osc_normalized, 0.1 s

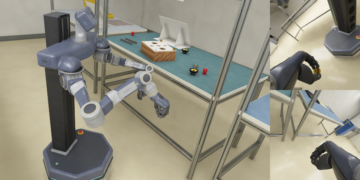R 571 -169 845, 0 0 -100, 100 10 0, 0, tips 15 43 124, 24 50 125, 6 51 125, -10 41 60, -21 41 55. L 370 348 619, 0 0 -100, 9 100 0, 17, tips 17 -26 125, 24 -56 125, 6 -60 125, -10 -43 56, -22 -42 51. Base. Camera 612 -1148 1502, -17 86 -48, 96 25 10

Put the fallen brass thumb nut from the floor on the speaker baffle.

[0.000, 0.000, 0.000, 0.000, 0.000, 0.000, 1.00, 0.000, 0.000, 0.000, 0.000, 0.000, 0.000, 0.000, 0.000, 0.000, 0.000, 0.000, 0.000, 0.000, 0.000, 0.000, 0.000, 0.000, 0.000, 0.000, 0.000, 0.000, 0.97, 0.000, 0.000, 0.000, 0.000, 0.000, 0.000, 0.000, 0.000, 0.000, 0.000, 0.000, 0.000, 0.000, 0.000, 0.000, 0.000, 0.000, 0.000]
